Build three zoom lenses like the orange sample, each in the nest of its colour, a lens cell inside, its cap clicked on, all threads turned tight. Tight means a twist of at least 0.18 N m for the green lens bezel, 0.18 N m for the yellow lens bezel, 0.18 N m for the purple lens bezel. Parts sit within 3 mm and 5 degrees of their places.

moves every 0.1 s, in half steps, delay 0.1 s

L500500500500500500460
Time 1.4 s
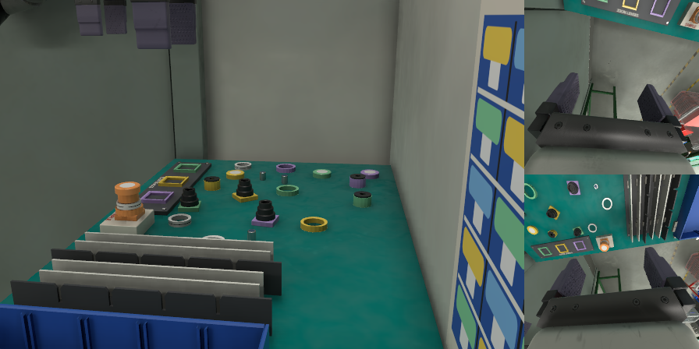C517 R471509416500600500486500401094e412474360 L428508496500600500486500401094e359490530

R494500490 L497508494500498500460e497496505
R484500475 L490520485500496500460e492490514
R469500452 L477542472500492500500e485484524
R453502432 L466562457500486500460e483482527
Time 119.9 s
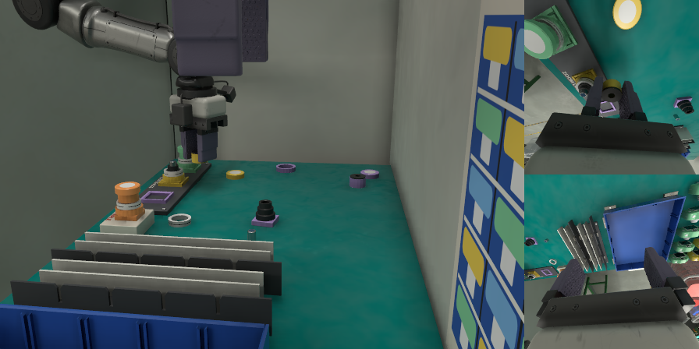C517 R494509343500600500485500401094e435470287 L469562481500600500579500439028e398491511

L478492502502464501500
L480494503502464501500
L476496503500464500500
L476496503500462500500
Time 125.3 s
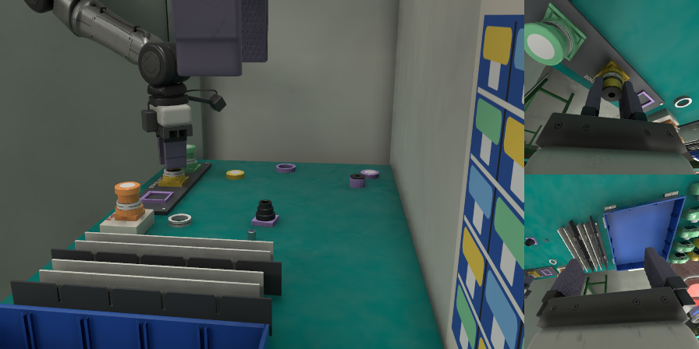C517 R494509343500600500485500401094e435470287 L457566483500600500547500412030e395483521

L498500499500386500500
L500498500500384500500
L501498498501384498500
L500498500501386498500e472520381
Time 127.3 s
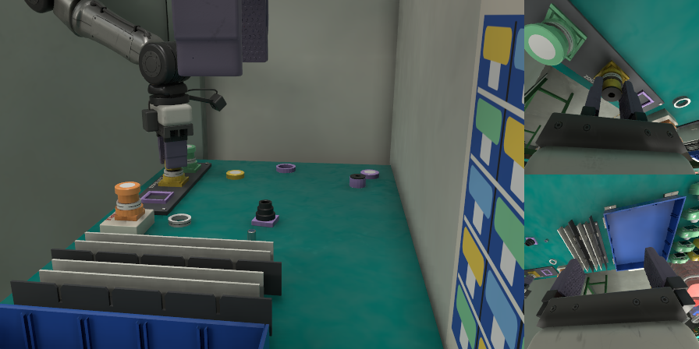C517 R494509343500600500485500401094e435470287 L457566483500600500548500412029e395484521

L498500499500386500500
L498498499500384500500
L500498500501386498500e462522387
L500498500500386500500
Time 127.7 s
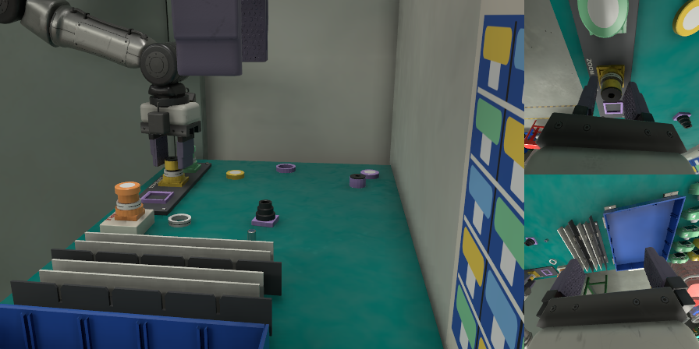C517 R494509343500600500485500401094e435470287 L457566483500600500596500472042e384489501

L500498500500386500482
L501500498502384501500e496514374
L501500498502394501500
L500500500502432501500
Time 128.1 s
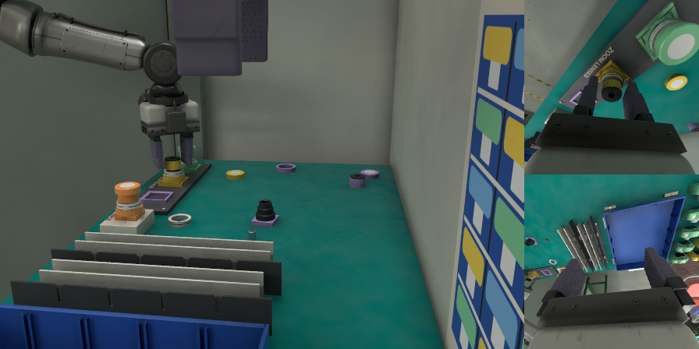C517 R494509343500600500485500401094e435470287 L457566482500600499585501552042e380493476

hold
L502500501501496498500
hold
L502500501500502500494
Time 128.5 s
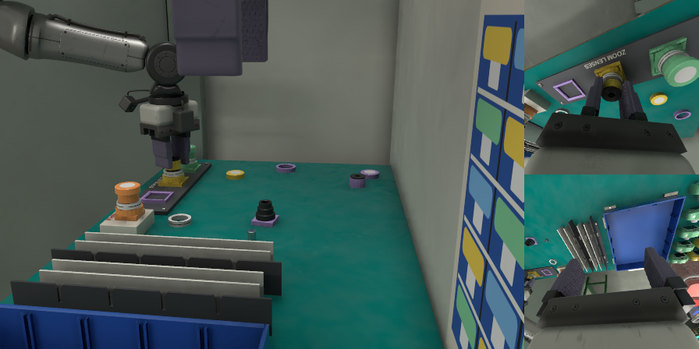C517 R494509343500600500485500401094e435470287 L457566482500600500566501576029e381493466

hold
hold
L500500500
hold
L500500500501506498500
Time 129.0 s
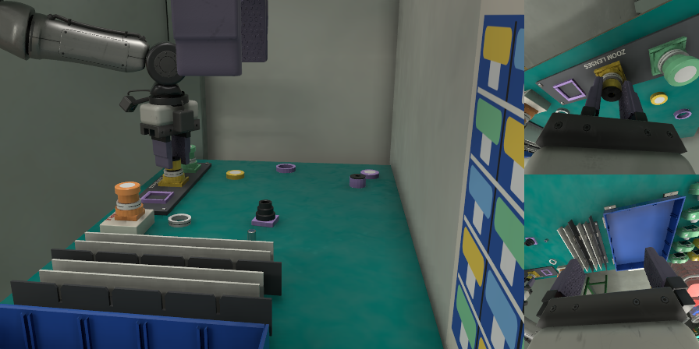C517 R494509343500600500485500401094e435470287 L457566482500600500566501575029e382493466

L502500501501546498500
L502502501500588500500e491494599
L502502501500612500500
L502502501500616500500
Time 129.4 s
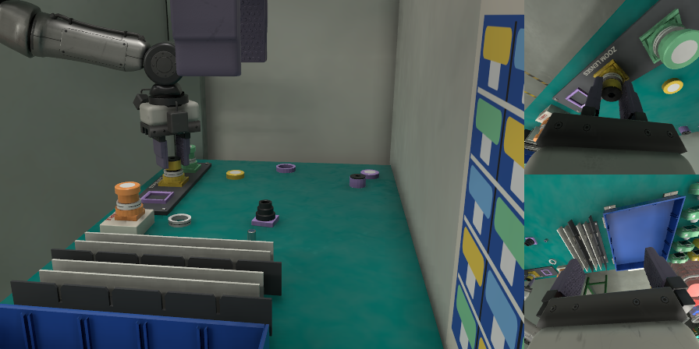C517 R494509343500600500485500401094e435470287 L457566482500600500586500551029e380493476

L500502500500616500500e520480626
L500502500500614500500
L500502500498616499500
L500502500498616499500
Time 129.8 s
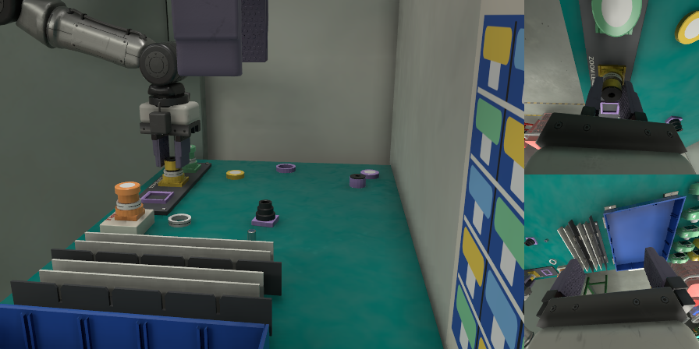C517 R494509343500600500485500401094e435470287 L457566482500600500592500462029e384489501

L500504500500616500500e565470604
L500504500500602500513
L500504500500524500500
L500504500500438500500
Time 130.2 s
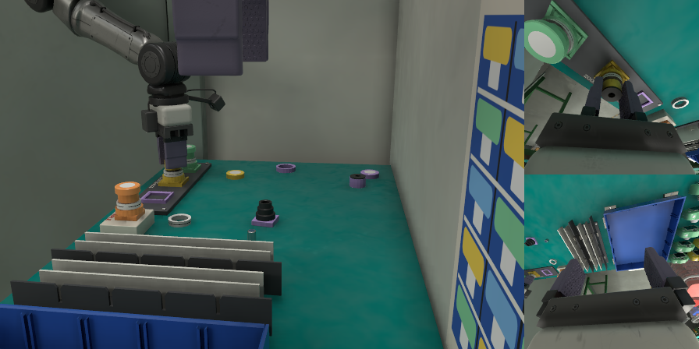C517 R494509343500600500485500401094e435470287 L457566483500600500543500410029e395483522

L498502499500394500500
L500500500500384500500
L502498501500384500500e454526390
L500498500500384500500
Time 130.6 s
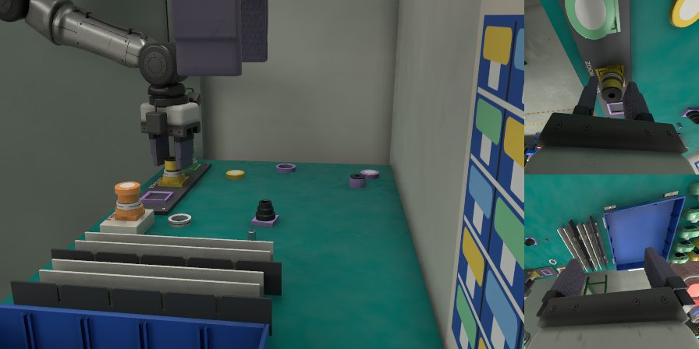C517 R494509343500600500485500401094e435470287 L457566483500600500592500461042e386487507

L500498500500384500500
L499500497500384500483e485518377
L501500498502386501500
L502500501502400501500
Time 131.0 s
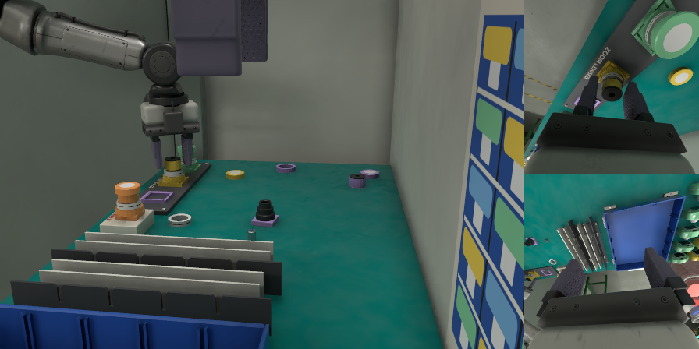C517 R494509343500600500485500401094e435470287 L457566483500600499590500543042e380492483

L500500500500478500500e501502476
L500502500501562498500
L499502506503608499500e499488619
L501502503502616501500
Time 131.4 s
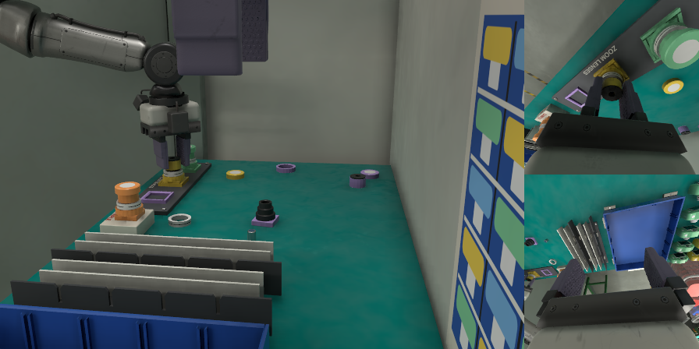C517 R494509343500600500485500401094e435470287 L457566482500600499590500543029e380492476

L501502503500618500494
L501502503500618500500e532476625
L501502503501620498500
L501502503500618500500
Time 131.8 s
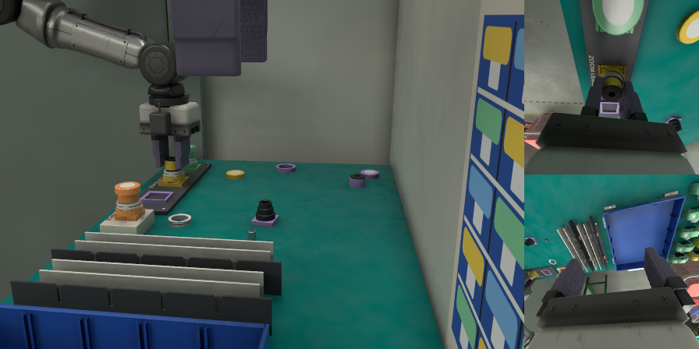C517 R494509343500600500485500401094e435470287 L457566482500600500593500462029e384489501

L502502501500618500500
L502502501500602500513
L502502501500526500500
L502502501500442500500e471514460
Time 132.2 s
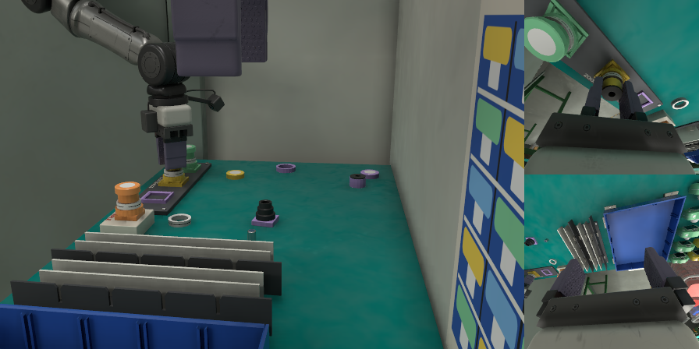C517 R494509343500600500485500401094e435470287 L457566482500600500547500412029e395483521

L500502500500396500500
L498500499500386500500
L500498500500384500500
L500498500501386498500e460522387
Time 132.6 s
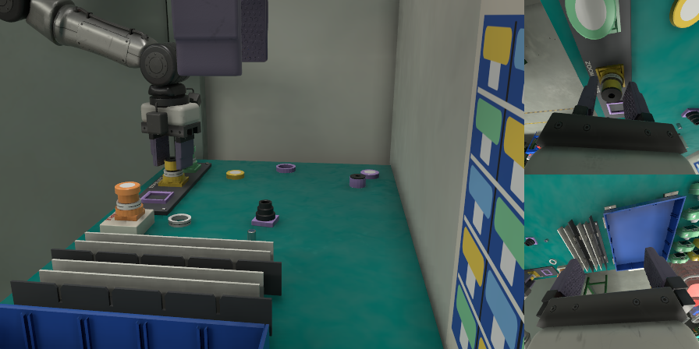C517 R494509343500600500485500401094e435470287 L457566483500600500592500462042e386488507

L500498500501386498500
L500500500500386500482
L501500498500386500500e497516376
L501500498502400501500
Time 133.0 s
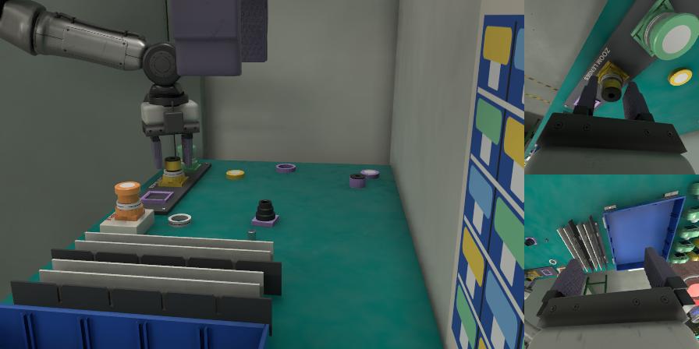C517 R494509343500600500485500401094e435470287 L457566483500600499590500543042e380492482

L500500500502478501500
L502500501503562499500e496494568
L502500505503608499500
L501500503500616500500
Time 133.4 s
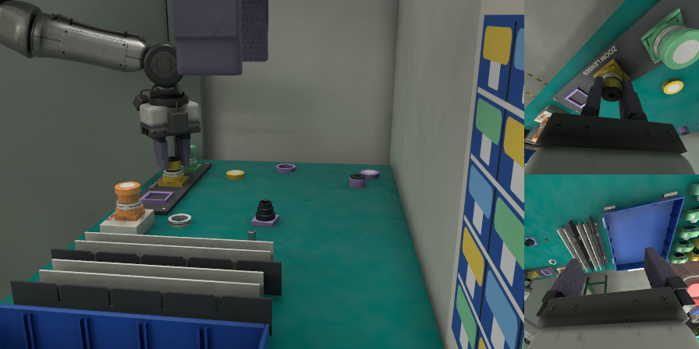C517 R494509343500600500485500401094e435470287 L457566482500600500590500543029e380493476

L501502503500618500495e523478629
L501502503500618500500
L501502503500618500500
L502502501500618500500
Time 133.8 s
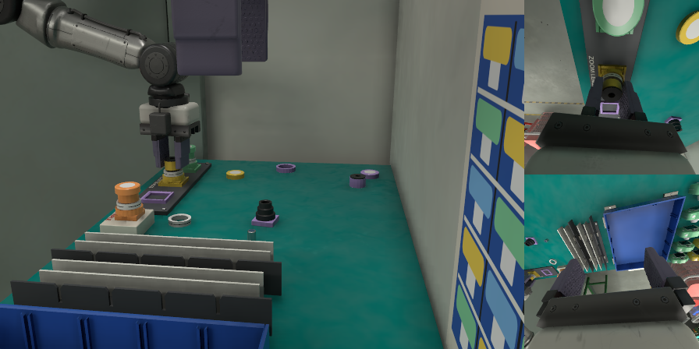C517 R494509343500600500485500401094e435470287 L457566482500600500596500472028e384489501

L502502501500618500500
L502502501500604500513e563474587
L502502501500526500500
L502502501501442498500
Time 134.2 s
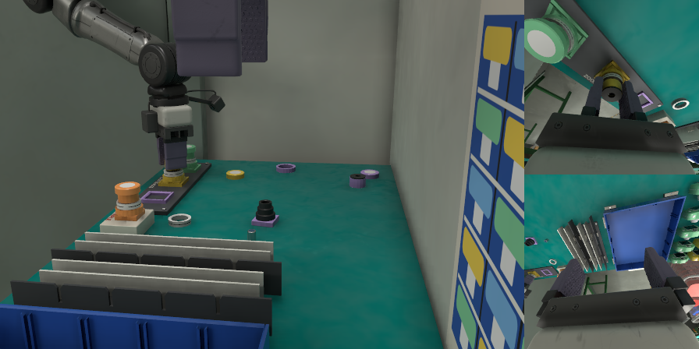C517 R494509343500600500485500401094e435470287 L457566483499600500543500410028e395483521

L501500498501394498500
L498500499500384500500
L500498500500384500500e450524393
L500498500501384498500
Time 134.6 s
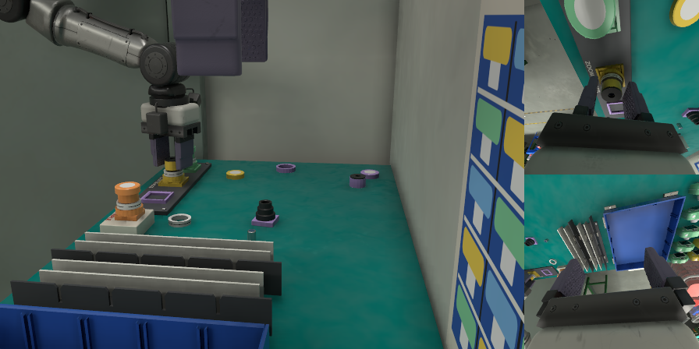C517 R494509343500600500485500401094e435470287 L457566483500600500592500462041e386488507

L500498500501384498500
L498500499500386500483e483518376
L501500498500384500500
L503500499502392501500e507510387
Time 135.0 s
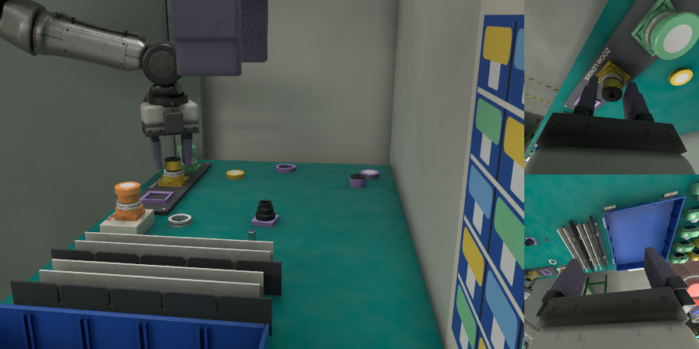C517 R494509343500600500485500401094e435470287 L457566483500600499591500542041e380492483

L501500498502432501500
L500500500502474501500
hold
hold
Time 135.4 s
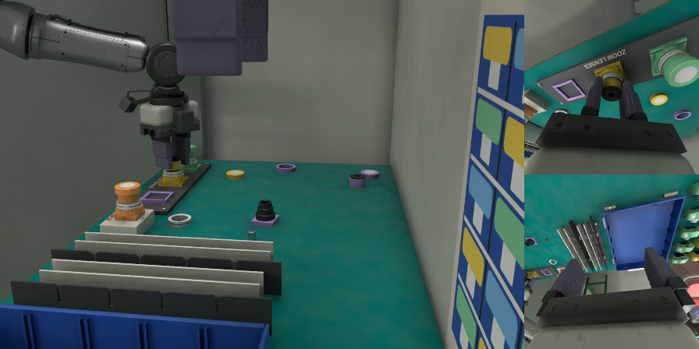C517 R494509343500600500485500401094e435470287 L457566482499600500565500576029e381493467

L502500501501502498494
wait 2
L500500500500500500500
hold
L502500501500524500500
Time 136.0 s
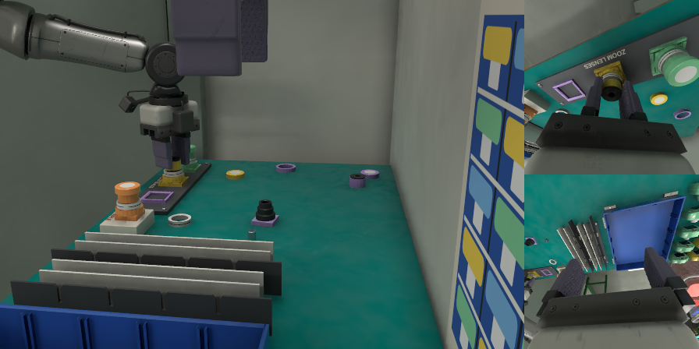C517 R494509343500600500485500401094e435470287 L457566482500600500566500575029e381493467

L502502501500570500500
L501502503500604500500e493490612
L501502503500614500500
L502502501500616500500e515482627
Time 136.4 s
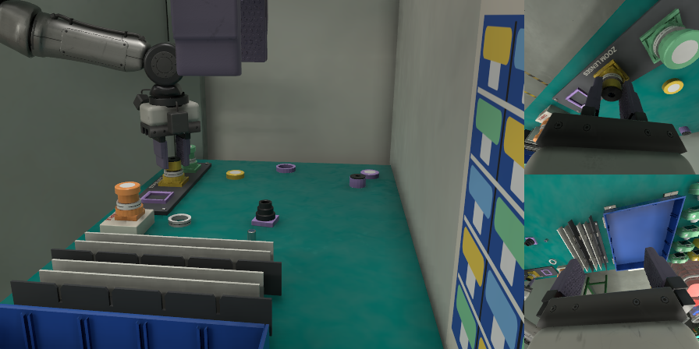C517 R494509343500600500485500401094e435470287 L457566482500600500591500542029e380492479

L500502500498614499500
L500502500498616499500
L500502500500616500500e549474614
L500504500500616500500
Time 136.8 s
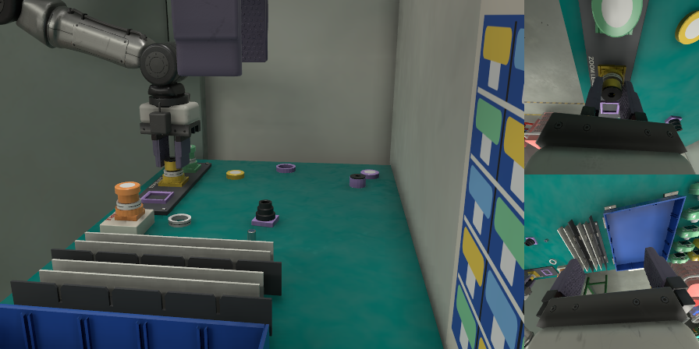C517 R494509343500600500485500401094e435470287 L457566483500600500592500462029e385488504

L500504500500616500500
L500504500500566500513
L500504500500478500500
L500502500500412500500
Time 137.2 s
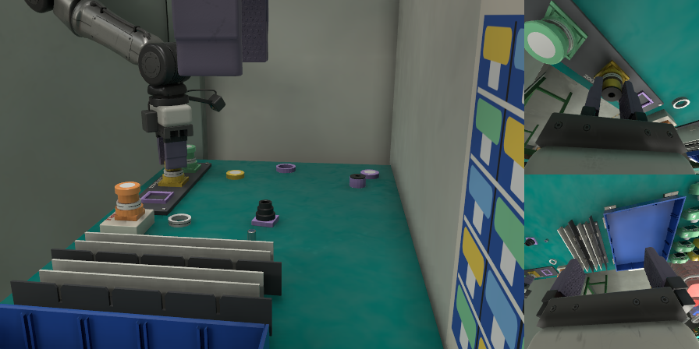C517 R494509343500600500485500401094e435470287 L457566483500600500544500410029e396483522

L500502500500386500500e443528407
L500500500500382500500
L500498500500382500500
L499498497500384500500
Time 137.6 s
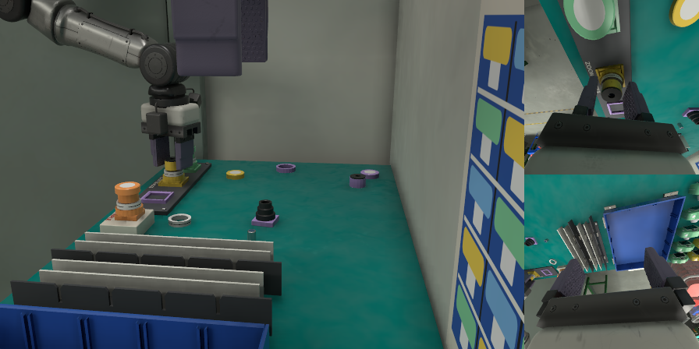C517 R494509343500600500485500401094e435470287 L457566483500600500592500461042e385488505

L500500500503384499500e478518378
L500500500503384499482
L500500500500386500500
L501500498500436500500
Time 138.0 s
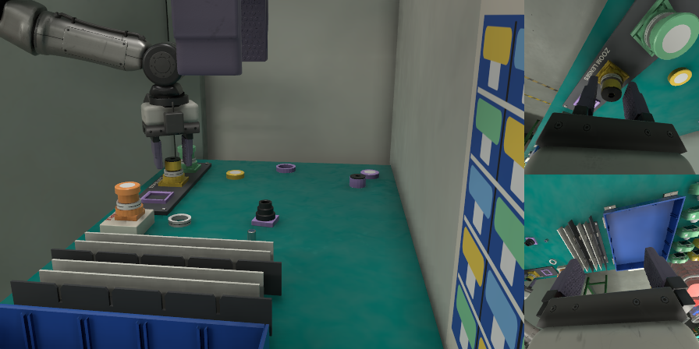C517 R494509343500600500485500401094e435470287 L457566483500600500594500533042e380492480

L501502498502522501500e500498527
L503500504503590499500
L499500506500614500500
L499500502498616499500e514482629
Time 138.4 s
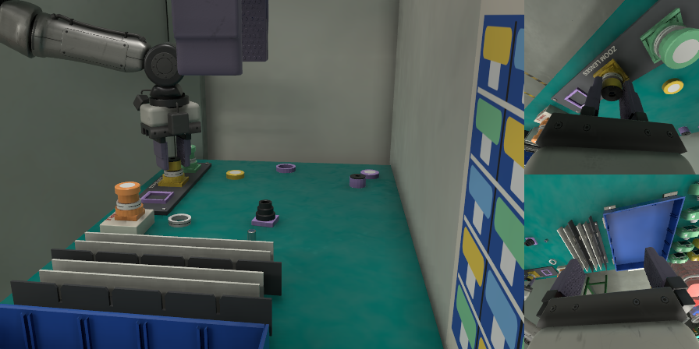C517 R494509343500600500485500401094e435470287 L457566482500600501586500552030e380492480

L501502503500616500500
L501502503500618500494
L502502501500618500500
L502502501500618500500e561472608
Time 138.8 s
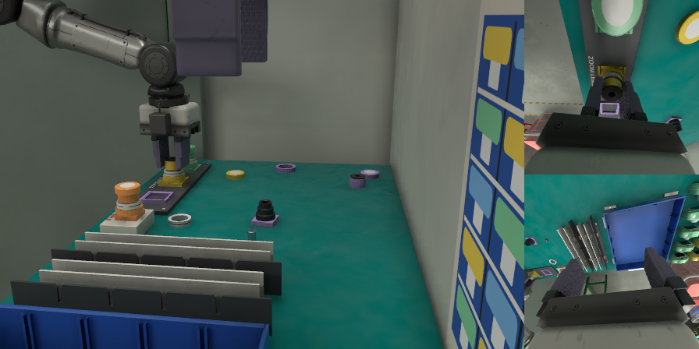C517 R494509343500600500485500401094e435470287 L457566482500600500596500472029e385488504

L502502501500616500500
L501502503500568500513
L502502501500480500500
L502502501500412500500
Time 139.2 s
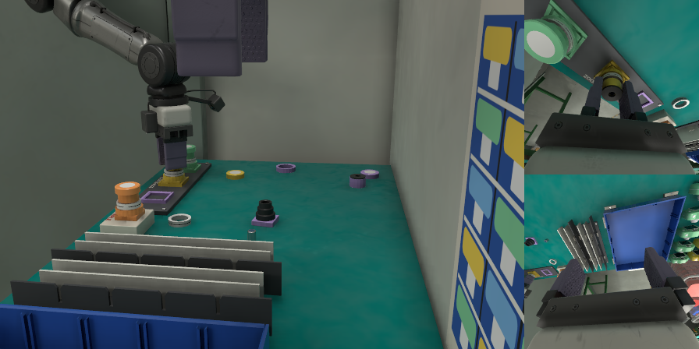C517 R494509343500600500485500401094e435470287 L457566482500600500546500411029e396483522

L502502501500388500500
L500500500500384500500e446526395
L498498499500384500500
L498498499500384500500
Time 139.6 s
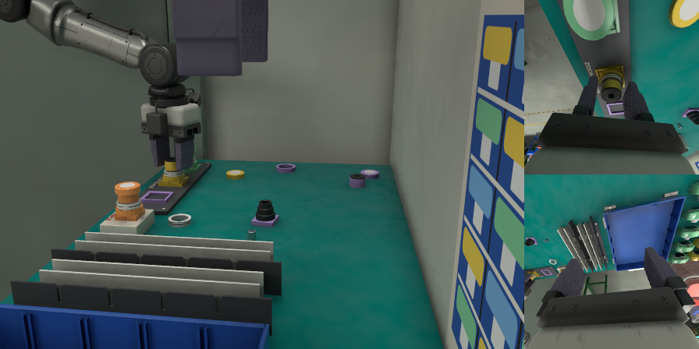C517 R494509343500600500485500401094e435470287 L457566483500600500588500452042e385488505

L498498499500384500500e478518378
L501498498500386500482
L502500501502386501500
L501502498502434501500
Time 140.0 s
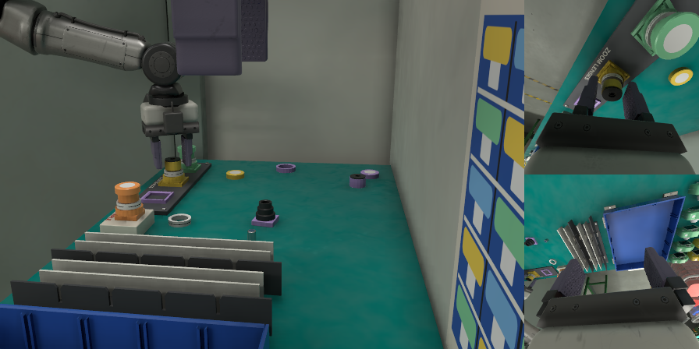C517 R494509343500600500485500401094e435470287 L457566483500600499590500543042e380492480

L501502498500524500500e499498529
L502500505501590498500
L499500506501614498500e503486628
L499502502500618500500
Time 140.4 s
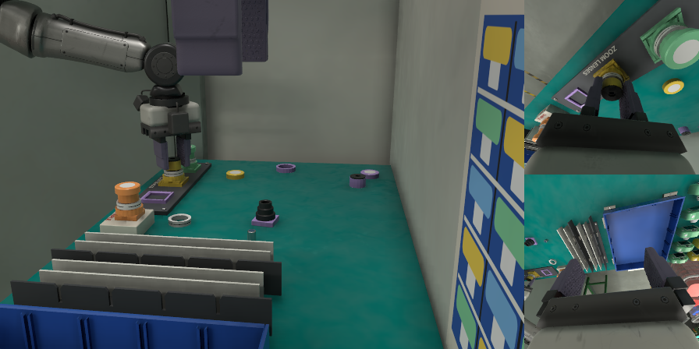C517 R494509343500600500485500401094e435470287 L457566482500600500590500543029e380492480

L501502503500618500494
L502502501500618500500e541474621
L500502500500618500500
L502502501500618500500
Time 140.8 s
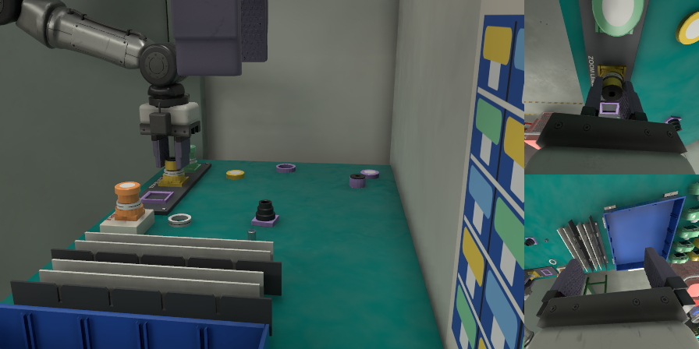C517 R494509343500600500485500401094e435470287 L457566482500600500593500462029e385488505

L502502501500618500500
L501502503500568500513
L502502501500480500500
L500502500500412500500e454522433
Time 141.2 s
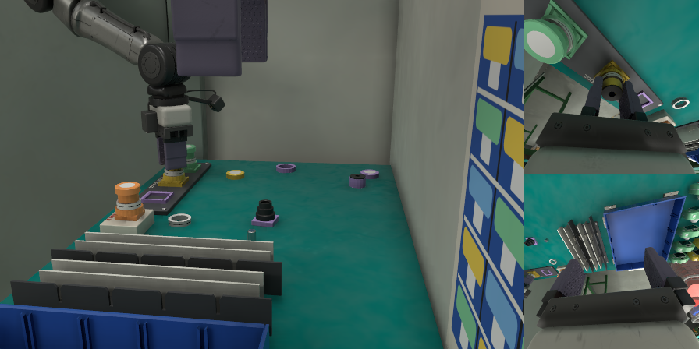C517 R494509343500600500485500401094e435470287 L457566482500600500545500411029e396483522

L500502500500388500500
L500500500500384500500
L500498500500386500500
L500498500500386500500e466524383
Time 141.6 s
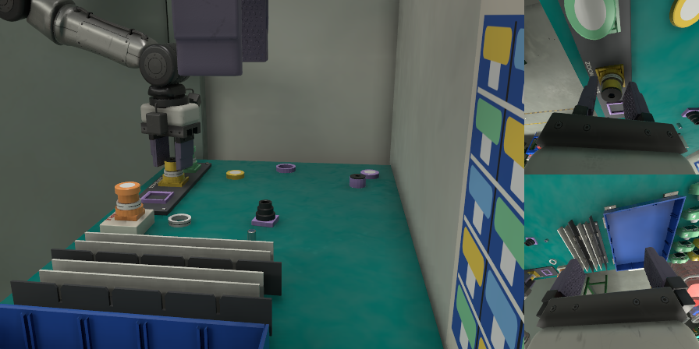C517 R494509343500600500485500401094e435470287 L457566483500600499592500462042e385488505

L500498500502384501500
L501500498502384501482e490516377
L501500498501386498500
L500500500501412498500
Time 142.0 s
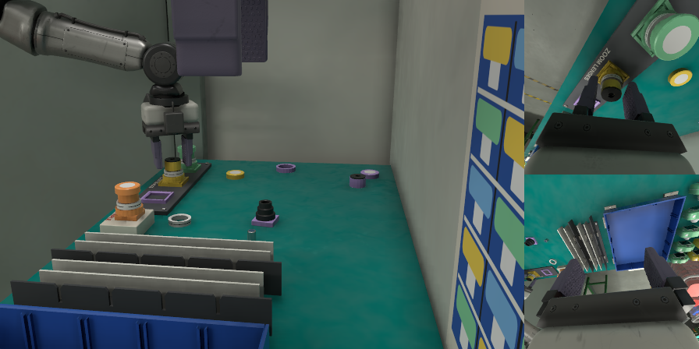C517 R494509343500600500485500401094e435470287 L457566483500600499590501543042e380492480

L500500500502454501500
hold
hold
hold
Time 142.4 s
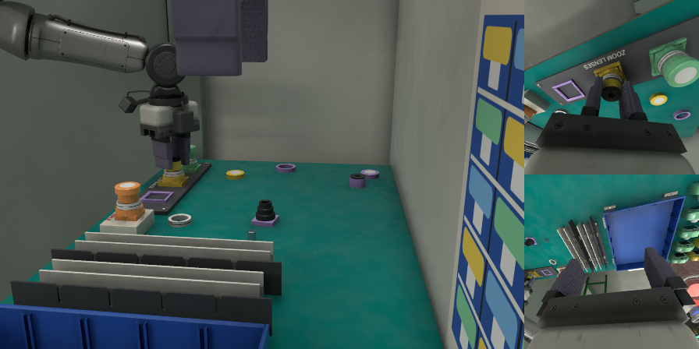C517 R494509343500600500485500401094e435470287 L457566483500600500565500576029e382493467

hold
L500500500500500500495
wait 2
L500500500500548500500e492496554
L502502501500594500500
L502502501498614499500e497488627
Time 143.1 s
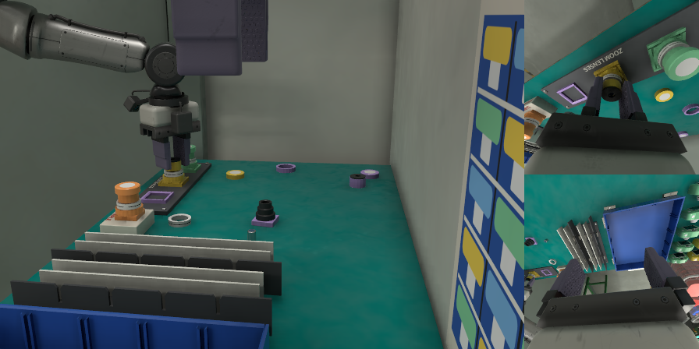C517 R494509343500600500485500401094e435470287 L457566482500600500574500568028e381493470

L502502501498616499500
L501502498500616500500
L501502498500616500500e534476620
L500502500500614500500
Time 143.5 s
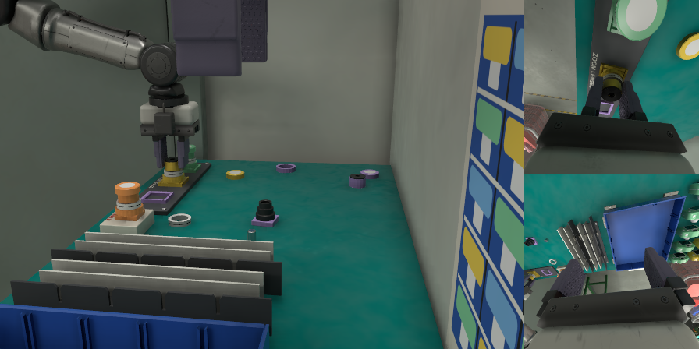C517 R494509343500600500485500401094e435470287 L457566482500600500598500481028e382490496

L500502500500614500500
L500502500500616500500
L500504500500602500514
L500504500499524502500
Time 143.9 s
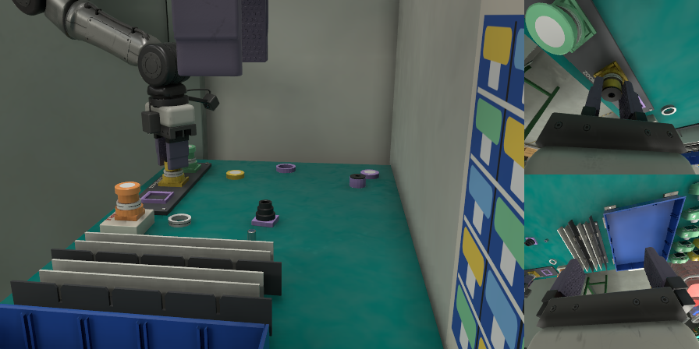C517 R494509343500600500485500401094e435470287 L457566482500600500553500415028e392484518

L500502500500438500500e469516456
L498502499500392500500
L500502500500382500500
L500500500500382500500
